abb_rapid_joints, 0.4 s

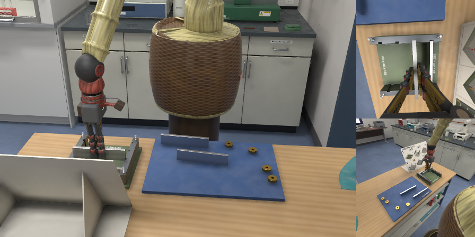R joints 105 47 27 72 1 34 62, -139 -640 76, 1 0 -100, 21 -98 0, 10. Torso joints 421. Base. Camera 407 -1542 749, -27 84 -48, 95 30 0
MoveAbsJ [104.9,47.2,26.8,72.0,0.6,33.7,62.2], vmax, fine, tool0;
g_MoveTo 9.7;
Set_torso [421.4];
Set_base [0.0,0.0,0.0];

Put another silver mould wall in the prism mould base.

MoveAbsJ [104.9,48.0,26.8,71.5,0.7,33.4,62.2], vmax, fine, tool0;
g_MoveTo 0.0;
Set_base [0.0,-0.1,0.0];
